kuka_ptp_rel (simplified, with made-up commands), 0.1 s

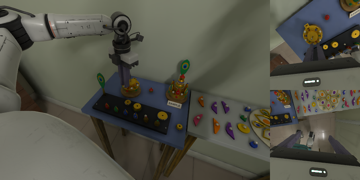R joints 155 25 -126 80 -35 102 -138, 404 -174 362, 0 0 -100, 0 -100 0, 128. L joints 111 65 -110 99 -81 88 -153, 455 367 66, 0 0 -100, -10 -99 0, 16. Torso joints 215. Base. Head 38 43. Camera 135 52 437, 58 46 -68, 62 -78 0

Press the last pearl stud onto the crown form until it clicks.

R: PTP_REL {A1 -0.04, A2 0.02, A3 -0.02, A4 0.19, A5 -0.03, A6 -0.17, A7 0.08}
L: PTP_REL {A1 -0.36, A2 -1.10, A3 0.22, A4 2.37, A5 0.07, A6 -0.74, A7 3.74}
L: GRIP(19.2)
SET_torso({t1 1.1})
